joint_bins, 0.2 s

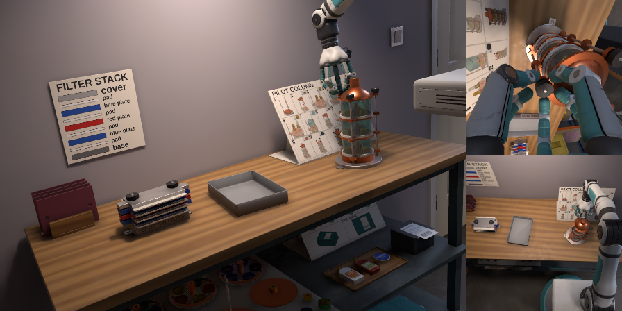R joints -2 39 84 0 69 -136, 617 18 255, -23 0 -97, -72 68 17, 35, tips 0 -25 147, 24 -8 146, 15 21 147, -15 21 147, -24 -8 146. Torso joints 797. Base. Camera -537 1117 515, 84 -46 -28, -51 -85 -12

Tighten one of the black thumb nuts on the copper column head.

128 128 128 128 128 128 56 128 128 128 128 128 128 128 128 128 128 128 128 128 128 128 128 128 128 128
